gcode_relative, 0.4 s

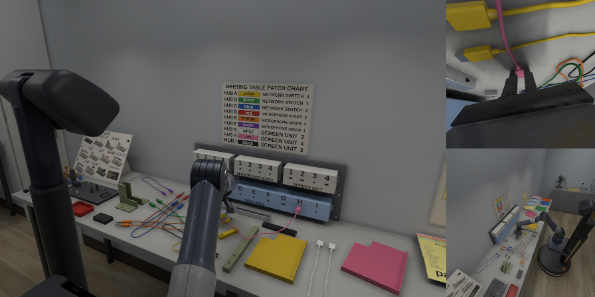R 603 280 16, 2 53 -85, -100 3 -1, 17. Base. Camera -268 -271 640, 85 45 -29, 46 -89 -1

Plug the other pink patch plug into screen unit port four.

G91 G1 X0.1 Y-2.2 Z14.8 A0.0 B0.0 C0.0 S0.5
